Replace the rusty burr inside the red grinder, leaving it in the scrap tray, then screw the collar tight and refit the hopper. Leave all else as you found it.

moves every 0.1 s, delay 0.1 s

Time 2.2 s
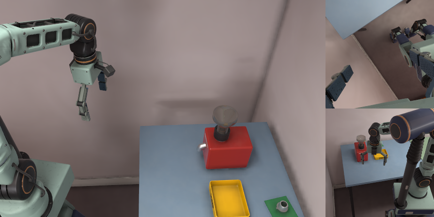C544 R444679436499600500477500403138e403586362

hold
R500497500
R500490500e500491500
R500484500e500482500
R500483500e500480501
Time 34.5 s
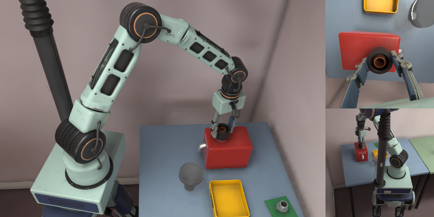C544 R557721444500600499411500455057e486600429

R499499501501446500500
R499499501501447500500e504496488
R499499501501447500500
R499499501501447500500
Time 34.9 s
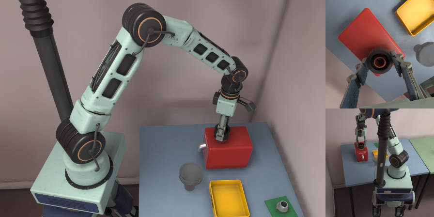C544 R557721444500600499471499404057e489599423

R499499501501447500500
R499499501500447500500
R499499501500447500500
R499498501500447500500
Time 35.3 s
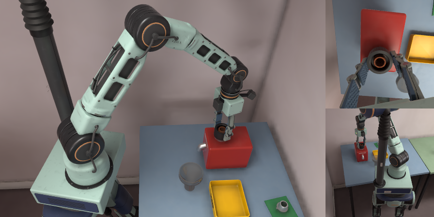C544 R557721444500600499548499413057e491598418

R500498500500447500500
R500498500500447500500
R500498500500448500500
R500498500500448500500
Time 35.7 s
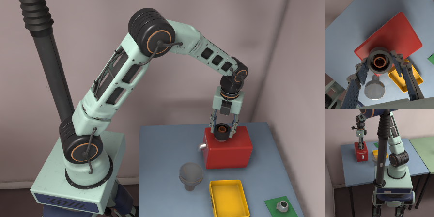C544 R557721444500600500597500474057e494598411

R500498500500447500500
R500498500500447500500
R500498500499447500500
R500498500499447500500e504502490
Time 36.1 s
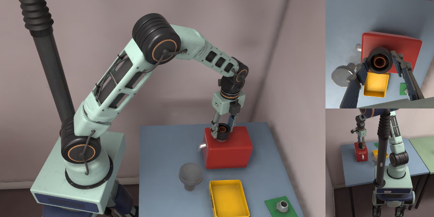C544 R556721444500600500586500551057e497598405

R500498500500448500500
R500498500500447500500
R500498500499447500500
R500498500499447500500
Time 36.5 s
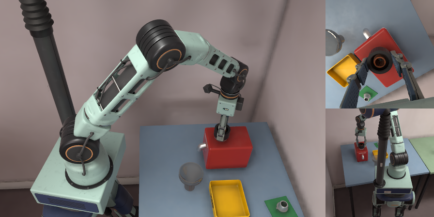C544 R556721444500600500523500597057e499600400

R500497500499453500500
R500495500500472500500
R499494500500491500500
R499496499500499500500
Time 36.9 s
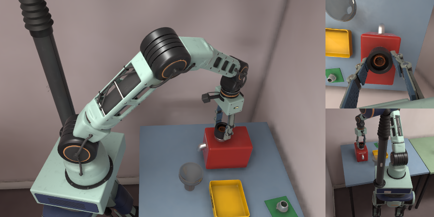C544 R556719444500600500460500592057e502601394

R500499500
hold
hold
R499489500
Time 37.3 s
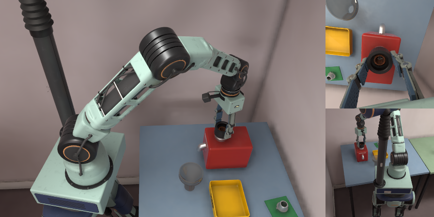C544 R556718444500600500459500591057e501601394

R499478500500501500500
R496470502500504500500
R491470506500507500500
R480481513500511500500
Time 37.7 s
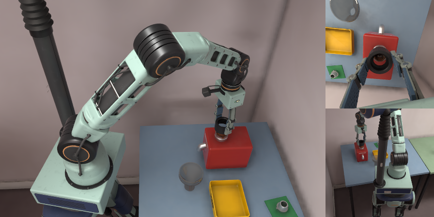C544 R556710445500600500461500592057e497598394

R470497520500516500500
R463516525500522501500
R459530527500528501500
R460539527500531500500
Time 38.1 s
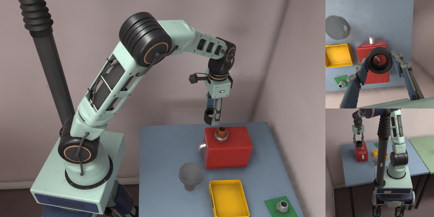C544 R544708453500600500485500599057e491593398

R461544526501534500500
R465547523501534500500e501509535
R468550521501533500500
R472552519500531500500
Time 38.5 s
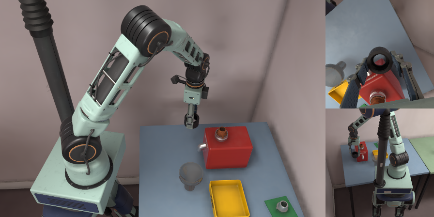C544 R527727463500600500534500594057e491596412

R476554516500528500500
R484550511501521500500
R491542506501514500500
R496531502501507500500
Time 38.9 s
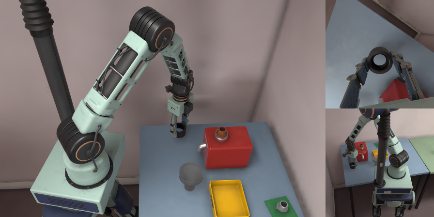C544 R517750470500600499568501573057e494606429

R499519501
R500507500
hold
R500501499
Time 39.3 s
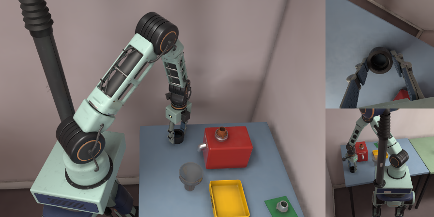C544 R516759471500600500572500569057e497611434

hold
R500501499500500500519
hold
hold
hold
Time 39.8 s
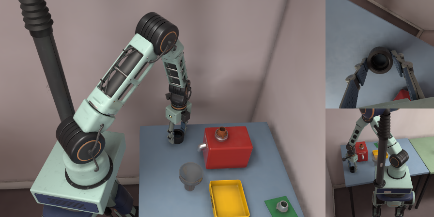C544 R516760471500600500572500569065e497612434

hold
hold
R500498501
R500487500
R501473500500502500500
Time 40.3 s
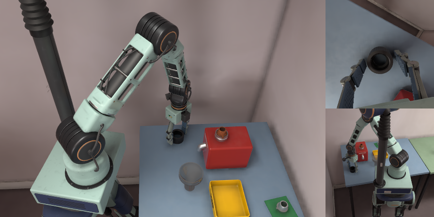C544 R516759471500600500572500569076e497611434

R503456498500511500500
R506444495500521500500
R513440490500530500500
R521441485499536501500e473473477
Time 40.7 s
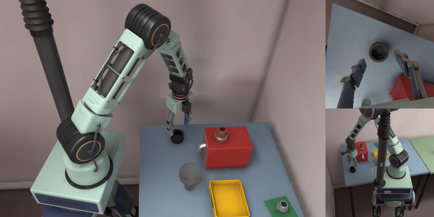C544 R517742470501600501583499556076e489600426

R530445481500541501500
R536451477500543501500
R543459472500543501500
R548467469500541500500
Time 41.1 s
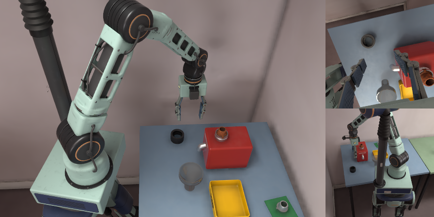C544 R529718462500600500600500501076e480591416

R550476467499536500500
R548485469499529500500
R539496475500519500500
R525505484500509500500
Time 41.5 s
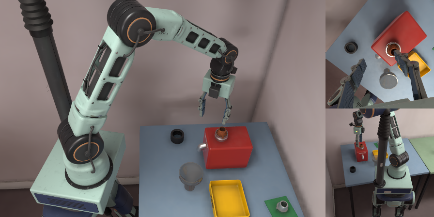C544 R550707448500600500586500450076e483592412

R512505492
R504502498499501499500
R500500500
hold
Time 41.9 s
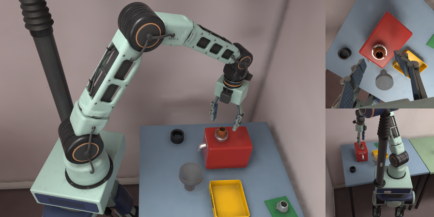C544 R557708444500600500582500442076e488594412

R500501500500500500474
R500509501
R499518502
R499522501
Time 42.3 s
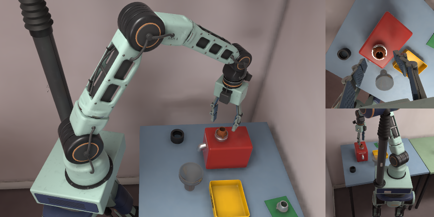C544 R557710444500600500581500442067e488594413

R500521500
R500512500
hold
hold
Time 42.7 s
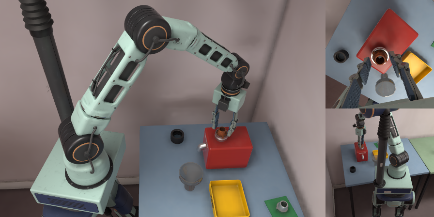C544 R557718444500600499581500442050e491597414

R500500500
R500500500501500500460
R500500500501500500460
R500500499500500500460
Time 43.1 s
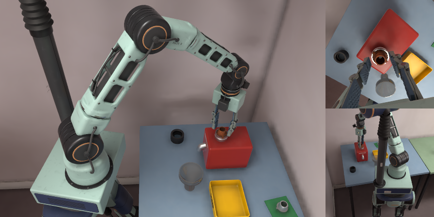C544 R557718444500600500581500442049e491597414

R500500500500500500460
hold
hold
R500499500
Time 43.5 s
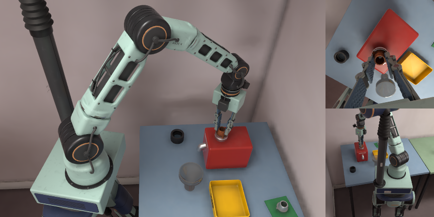C544 R557718444500600500581500442029e491597414

R500490500
R500478499
R500464497500502500500
R500456494499505500500
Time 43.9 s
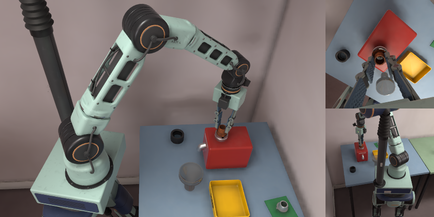C544 R557713444500600501581500442028e489595413

R501457487499507500500
R501466479500507500500
R502486468500508501500
R503505460500509501500
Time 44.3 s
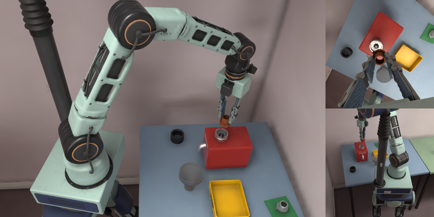C544 R557696439501600500576500435028e482590408

R504523456500511500500
R504535456500512500500e509504495
R503543457500512500500
R503545460499512500500
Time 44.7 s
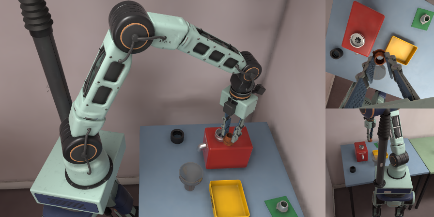C544 R558704420500600501564501424028e484590404

R503547462499512500500
R503548464500511499500
R503546467500509499500
R502543471500508500500
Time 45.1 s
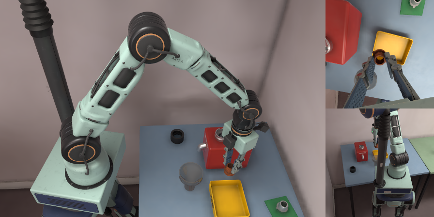C544 R559725403500600500550500413028e494596401

R502534479500505500500
R502524487
R500512494499501499500
hold
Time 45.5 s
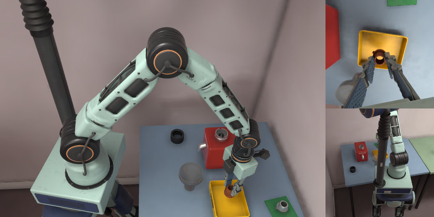C544 R560740393500600500543500410028e503603398

R500499500500500500500
R500499500
hold
R500501501
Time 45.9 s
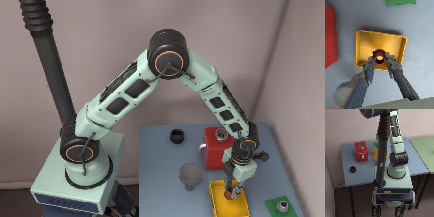C544 R560741393500600500543500410028e504603398

R500509501
R500518500
R500525500
R500527500
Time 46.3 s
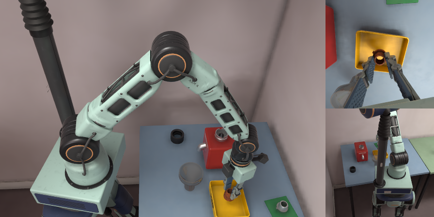C544 R560745393500600500543500410028e506605398

R500522500
R501513500
R500506500
hold
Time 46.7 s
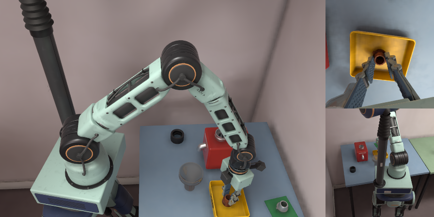C544 R560754393500600500543500410028e511611398

hold
R500500500
hold
hold
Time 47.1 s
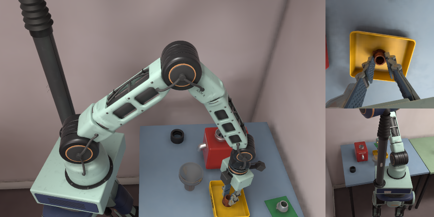C544 R560754393500600500543500410028e511611397

hold
R500500500500500500522
hold
hold
hold
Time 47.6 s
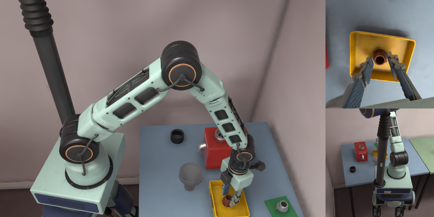C544 R560754393500600500543500410045e511611397

hold
hold
R500497500
R500487500
R504479499500502500500
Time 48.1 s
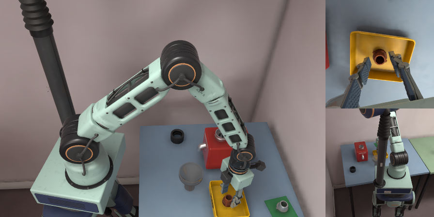C544 R560753393500600500543500410050e511611397

R515475498500505500500
R529478496500509500500
R544485495500514500500
R555492494500518501500
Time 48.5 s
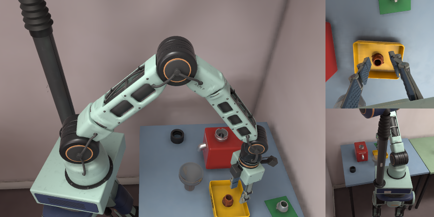C544 R569743392500600500533500406050e508608398

R560497493500521500500
R559500492500521499500
R556502492500518499500
R550505493500514499500
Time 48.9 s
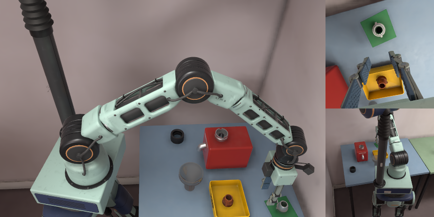C544 R594742389499600500504500400050e519623398

R538508495500509499500
R523507497
R511503499500501498500
hold
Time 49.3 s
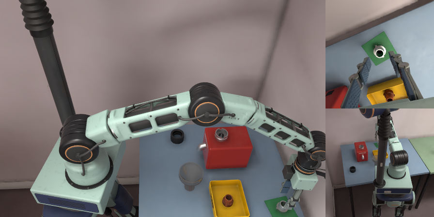C544 R608745387499600500493500400050e528641396

hold
hold
R499509500
R499519500
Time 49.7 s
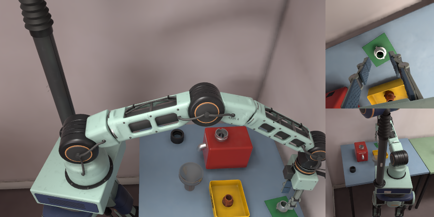C544 R609745387500600500492500400050e528641396

R500523500
R500520500
R500512500
hold
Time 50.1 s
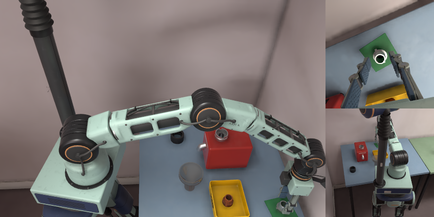C544 R608754387500600500492500400050e529645395

hold
hold
R500500500500500500460
R500500500500500500460
R500500500500500500460
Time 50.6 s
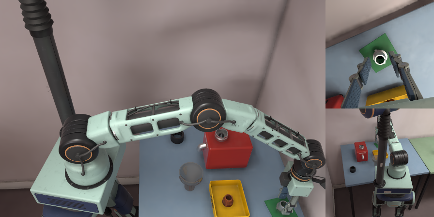C544 R609754387500600500492500400047e529646395

R500500500500500500460
R500500500500500500471
hold
hold
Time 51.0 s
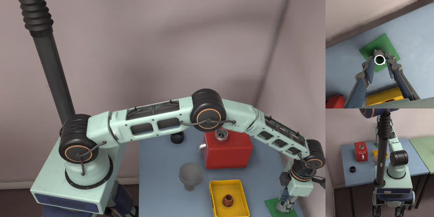C544 R609754387500600500492500400029e529646395

hold
R500494500500499500500
R499483501500498500500
R495469505500495500500
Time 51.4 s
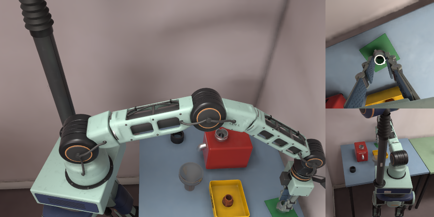C544 R609752387500600500493500400028e529645395

R490457511500491500500
R484450517500487501500
R479448522500483501500e478457513
R476450526500480501500
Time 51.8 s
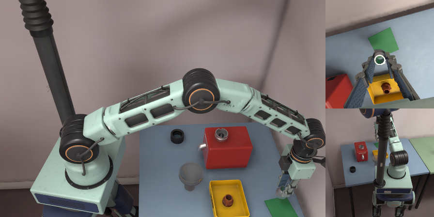C544 R604734392501600500509500400028e524631398

R474452529500478501500
R472455530500477501500
R470457531500476501500
R469459534500476500500
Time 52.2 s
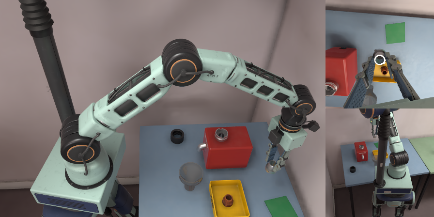C544 R592713405501600500541500409028e512612403

R468461535500475500500
R466464536499475501500
R465468538499475501500
R463475540500476501500
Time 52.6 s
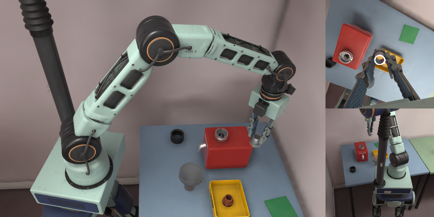C544 R578697421501600500572499430028e497599405

R462483542500478501500
R464497540500480501500
R470515534500483501500
R478531525501486501500
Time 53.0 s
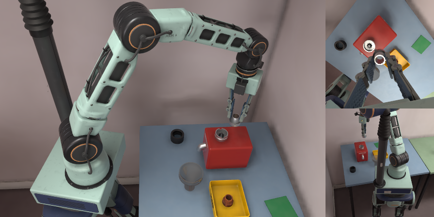C544 R562692438501600500590499457028e486592407

R486543516501487500500
R493542509500490500500
R498532504500494500500
R499519501
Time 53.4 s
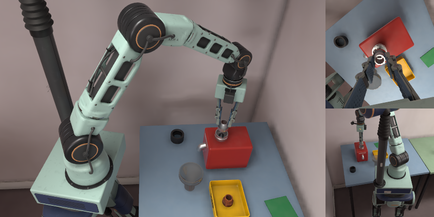C544 R557709444500600500596500473028e488594411

R500507500
R500501500
hold
hold
R500501499
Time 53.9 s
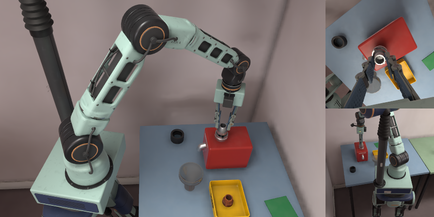C544 R557713444500600500597500474028e490595411

R500503498
R500505498
R500505499
R500505500
